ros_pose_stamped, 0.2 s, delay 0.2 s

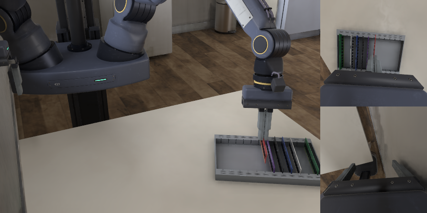R 420 -201 193, 0 0 -100, 0 -100 0, 110. L 587 436 78, 25 -8 -97, -31 -95 0, 0. Camera 1272 51 598, -85 16 -50, 20 98 -2
right_pose: {position: {x: 0.4203, y: -0.2008, z: 0.1929}, orientation: {x: 1.000, y: 0.000, z: 0.000, w: 0.001}}
right_gripper: {position: 0.1100}
left_pose: {position: {x: 0.5869, y: 0.4363, z: 0.0785}, orientation: {x: 0.979, y: -0.154, z: 0.130, w: 0.020}}
left_gripper: {position: 0.0001}

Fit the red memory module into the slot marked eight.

right_pose: {position: {x: 0.4205, y: -0.2007, z: 0.1929}, orientation: {x: 1.000, y: 0.000, z: 0.000, w: 0.000}}
left_pose: {position: {x: 0.5823, y: 0.4194, z: 0.0614}, orientation: {x: 0.979, y: -0.155, z: 0.130, w: 0.021}}
left_gripper: {position: 0.0000}
